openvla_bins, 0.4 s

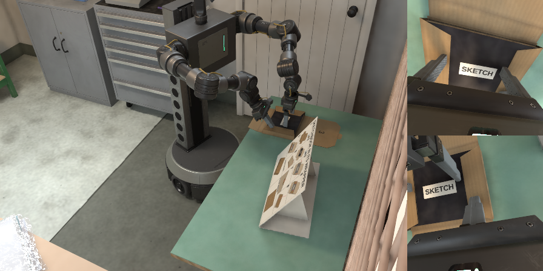R 338 -52 1983, 58 75 33, -41 61 -68, 0. L 434 -90 2020, 5 78 62, -43 58 -69, 110. Base. Camera 2062, -6 -76 -65

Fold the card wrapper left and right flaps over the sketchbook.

128 128 128 128 128 128 0 126 132 125 128 128 128 254 128 128 128
